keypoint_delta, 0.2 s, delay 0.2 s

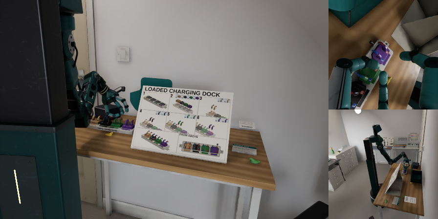R -219 359 1154, 59 76 -26, -13 -23 -96, 40, tips 0 -19 137, 42 24 147, -15 9 136. Base. Camera 446, 1 27 96, 100 -3 0

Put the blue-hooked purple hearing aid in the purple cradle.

R478501500519488531561446510t500500500i525514499m500500500 B500500500
